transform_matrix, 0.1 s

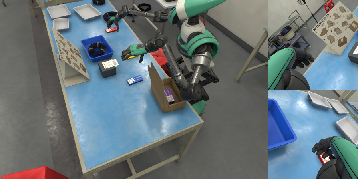R 603 -450 872, 9 3 -100, 81 -59 5, 78, tips 15 0 125, 21 93 125, 4 93 125, -13 94 122, -27 92 108. L 516 241 1089, 22 -16 -96, -93 25 -26, 83, tips 15 3 124, 21 -96 126, 4 -96 125, -13 -96 122, -28 -97 106. Base. Camera 629 1074 1794, -10 -64 -76, -99 13 1
right matrix: 0.582 0.809 0.086 0.603 0.810 -0.586 0.033 -0.450 0.077 0.050 -0.996 0.872; gripper: 0.078; thumb: 0.015 0.000 0.125; index: 0.021 0.093 0.125; middle: 0.004 0.093 0.125; ring: -0.013 0.094 0.122; little: -0.027 0.092 0.108
left matrix: -0.283 -0.933 0.224 0.516 -0.955 0.251 -0.159 0.241 0.092 -0.259 -0.961 1.089; gripper: 0.083; thumb: 0.015 0.003 0.124; index: 0.021 -0.096 0.126; middle: 0.004 -0.096 0.125; ring: -0.013 -0.096 0.122; little: -0.028 -0.097 0.106
base: 0.000 0.000 0.000

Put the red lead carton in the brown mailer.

right matrix: 0.703 0.708 0.066 0.608 0.709 -0.705 0.013 -0.494 0.056 0.038 -0.998 0.868; little: -0.028 0.095 0.107
left matrix: -0.283 -0.933 0.224 0.516 -0.955 0.251 -0.159 0.241 0.092 -0.259 -0.962 1.089; gripper: 0.084; thumb: 0.015 0.002 0.124; ring: -0.013 -0.097 0.122
